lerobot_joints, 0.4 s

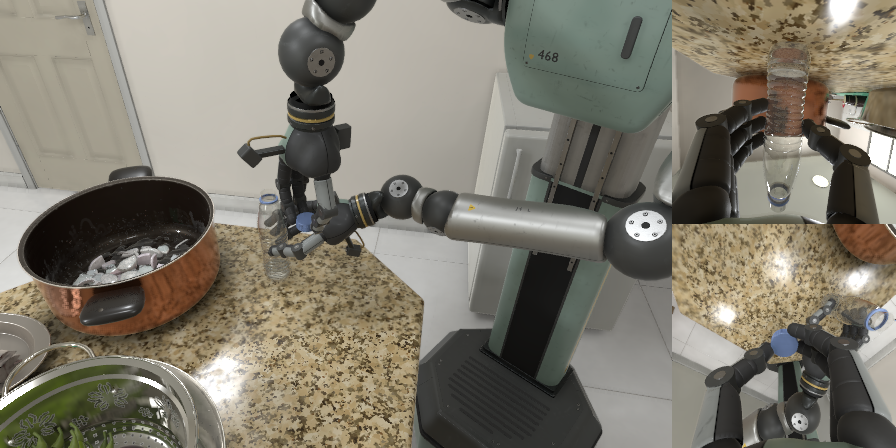R joints 123 18 -129 88 -66 29 -100, 598 -159 213, 3 -5 -100, -26 -97 4, 23, tips 0 -20 144, 23 13 146, 0 21 147, -23 79 145. L joints 54 1 -97 83 17 -42 -29, 573 -284 85, 70 -63 -34, 66 75 0, 37, tips 0 28 144, 23 -25 146, 0 -27 146, -23 -27 146. Torso joints 820. Camera 960 270 610, -56 -58 -59, -71 70 -2
{"right_j1.pos": 123.1, "right_j2.pos": 18.4, "right_j3.pos": -128.7, "right_j4.pos": 88.3, "right_j5.pos": -65.8, "right_j6.pos": 28.9, "right_j7.pos": -99.5, "right_grip.pos": 18, "right_thumb_x.pos": 0.0, "right_thumb_y.pos": -20.1, "right_thumb_z.pos": 144.4, "right_index_x.pos": 23.0, "right_index_y.pos": 13.1, "right_index_z.pos": 146.0, "right_middle_x.pos": 0.0, "right_middle_y.pos": 20.7, "right_middle_z.pos": 146.7, "right_ring_x.pos": -23.0, "right_ring_y.pos": 78.7, "right_ring_z.pos": 144.7, "left_j1.pos": 54.1, "left_j2.pos": 1.0, "left_j3.pos": -96.7, "left_j4.pos": 82.9, "left_j5.pos": 16.8, "left_j6.pos": -42.3, "left_j7.pos": -29.4, "left_grip.pos": 29, "left_thumb_x.pos": 0.0, "left_thumb_y.pos": 27.7, "left_thumb_z.pos": 144.4, "left_index_x.pos": 23.0, "left_index_y.pos": -25.0, "left_index_z.pos": 146.3, "left_middle_x.pos": 0.0, "left_middle_y.pos": -26.6, "left_middle_z.pos": 146.5, "left_ring_x.pos": -23.0, "left_ring_y.pos": -27.0, "left_ring_z.pos": 146.2, "t1.pos": 820.0}

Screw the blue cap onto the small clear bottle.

{"right_j1.pos": 125.6, "right_j2.pos": 25.3, "right_j3.pos": -129.4, "right_j4.pos": 92.5, "right_j5.pos": -67.2, "right_j6.pos": 28.6, "right_j7.pos": -120.2, "right_grip.pos": 6, "right_thumb_x.pos": 0.0, "right_thumb_y.pos": 0.2, "right_thumb_z.pos": 135.9, "right_index_x.pos": 23.0, "right_index_y.pos": -0.7, "right_index_z.pos": 140.5, "right_middle_x.pos": 0.0, "right_middle_y.pos": 1.7, "right_middle_z.pos": 139.7, "right_ring_x.pos": -23.0, "right_ring_y.pos": 78.9, "right_ring_z.pos": 144.7, "left_j1.pos": 54.1, "left_j2.pos": 1.0, "left_j3.pos": -96.7, "left_j4.pos": 82.9, "left_j5.pos": 16.8, "left_j6.pos": -42.4, "left_j7.pos": -29.4, "left_grip.pos": 17, "left_thumb_x.pos": 0.0, "left_thumb_y.pos": 10.6, "left_thumb_z.pos": 139.3, "left_index_x.pos": 23.0, "left_index_y.pos": -15.2, "left_index_z.pos": 143.6, "left_middle_x.pos": 0.0, "left_middle_y.pos": -15.8, "left_middle_z.pos": 143.7, "left_ring_x.pos": -23.0, "left_ring_y.pos": -16.3, "left_ring_z.pos": 143.5, "t1.pos": 819.8}
